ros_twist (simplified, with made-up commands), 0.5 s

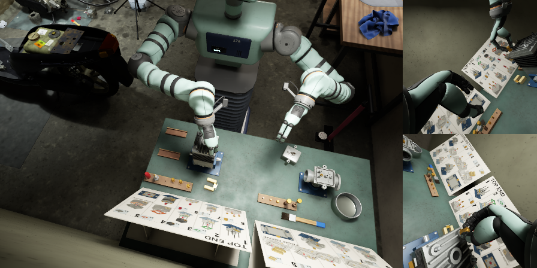R 596 37 206, 0 0 -100, 90 43 -1, 5, tips 12 30 104, 20 49 106, 5 46 105. L 508 260 241, 41 -13 -90, -86 26 -43, 37, tips 12 -14 105, 17 -64 105, 4 -64 106. Base. Camera 933 93 969, -45 -12 -89, -24 97 -1

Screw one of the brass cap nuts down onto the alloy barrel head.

right_twist: {linear: {x: -0.001, y: 0.000, z: -0.001}, angular: {x: -0.01, y: 0.00, z: -2.07}}
right_gripper: {position: 0.000}
right_thumb: {thumb_x: 0.000, thumb_y: -0.004, thumb_z: 0.000}
right_index: {index_x: 0.002, index_y: 0.004, index_z: -0.001}
right_middle: {middle_x: 0.000, middle_y: 0.003, middle_z: 0.001}
left_twist: {linear: {x: 0.000, y: 0.000, z: 0.000}, angular: {x: 0.00, y: 0.00, z: 0.00}}
left_gripper: {position: 0.037}
left_thumb: {thumb_x: 0.000, thumb_y: 0.000, thumb_z: 0.000}
left_index: {index_x: 0.000, index_y: 0.000, index_z: 0.000}
left_middle: {middle_x: 0.000, middle_y: 0.000, middle_z: 0.000}
cmd_vel: {linear: {x: 0.000, y: 0.000}, angular: {z: 0.000}}
